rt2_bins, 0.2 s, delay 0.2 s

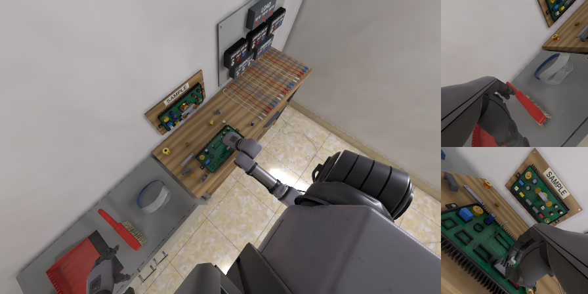R 368 -308 883, 9 -15 -98, 99 6 9, 18, tips 15 30 124, 22 63 125, 5 62 125, -12 42 58, -28 39 53. L 345 373 975, 6 7 -100, -98 17 -4, 96, tips 15 12 123, 26 -105 124, 5 -106 125, -16 -106 122, -40 -102 103. Base. Camera 197 -42 1666, 24 -27 -93, -75 -66 0

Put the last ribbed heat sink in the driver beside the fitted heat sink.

0 129 127 128 128 128 127 205 128 128 128 128 129 128 128 129 128 128 128 129 128 128 129 128 128 128 128 128 128 0 128 128 128 128 128 128 128 128 128 128 128 128 128 128 128 128 128 128
